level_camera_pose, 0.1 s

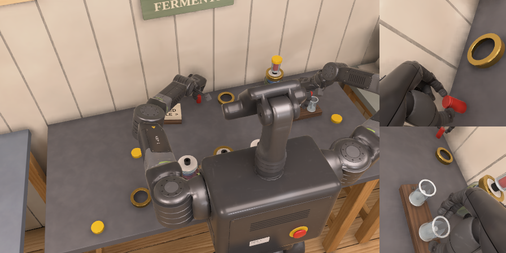R 382 1055 1043, 0 100 0, -85 0 53, 45, tips 15 17 124, 24 77 125, 6 77 125, -10 40 66, -21 39 59. L -15 1087 1152, -7 96 26, -53 19 -82, 11, tips 15 -27 124, 16 -64 125, 7 -43 74, -10 -40 66, -21 -39 59. Base. Camera 1134, -4 75 66, 100 5 0
R596764511500600500415500553045t500500500i500500500m500500500r500500500l500500500 L496772538493596526447519418011t500500500i500500500m500500500r500500500l500500500 B500500500

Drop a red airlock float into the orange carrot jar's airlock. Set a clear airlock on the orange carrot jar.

R596767511500600500415500553036t500505500i500496500m500495500 L496773538494596527447519418007t500496500i500504500r500500499l501501499
